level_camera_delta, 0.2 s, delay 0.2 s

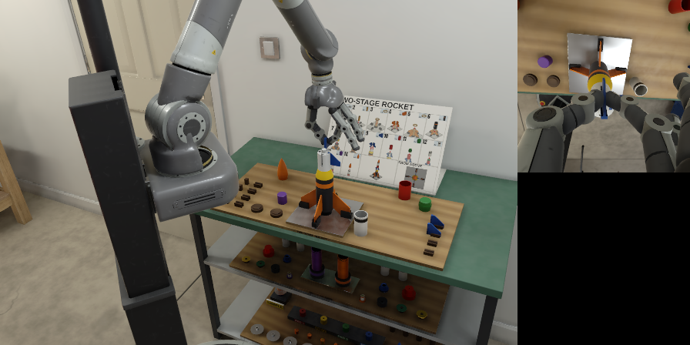R 153 633 1279, 6 100 -3, 89 -6 -46, 0, tips 0 -11 175, 30 95 176, 0 9 177, -30 98 175. Base. Camera 912, -4 50 87, 100 9 0

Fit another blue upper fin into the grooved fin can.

R501505500t500516492i500501499m500473485r500500500 B500500500
